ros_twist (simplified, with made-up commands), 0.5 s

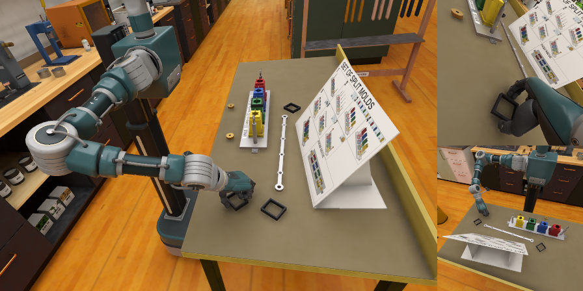R 402 -360 866, 0 0 -100, 68 73 0, 56, tips 15 11 124, 23 82 125, 7 82 125, -10 41 66, -21 40 59. Base. Camera 551 -836 1481, -27 73 -62, 96 23 -14

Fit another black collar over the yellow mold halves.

twist: {linear: {x: 0.000, y: 0.000, z: -0.002}, angular: {x: 0.00, y: 0.00, z: 0.00}}
gripper: {position: 0.029}
thumb: {thumb_x: 0.002, thumb_y: 0.035, thumb_z: -0.006}
index: {index_x: -0.002, index_y: -0.018, index_z: -0.002}
middle: {middle_x: -0.002, middle_y: -0.018, middle_z: -0.004}
ring: {ring_x: 0.000, ring_y: 0.000, ring_z: -0.006}
little: {little_x: -0.001, little_y: 0.000, little_z: -0.003}
cmd_vel: {linear: {x: 0.000, y: 0.000}, angular: {z: 0.000}}
